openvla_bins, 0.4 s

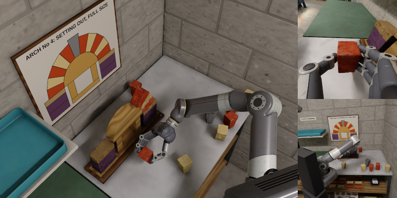R -6 262 1411, -62 79 -1, -73 -56 39, 46, tips 0 -36 175, 30 34 178, 0 34 178, -30 34 178. Base. Camera 1376, -1 -64 -77

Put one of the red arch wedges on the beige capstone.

115 126 117 140 135 122 53 128 128 128 128 128 128 128 128 128 128 128 128 128 128 128
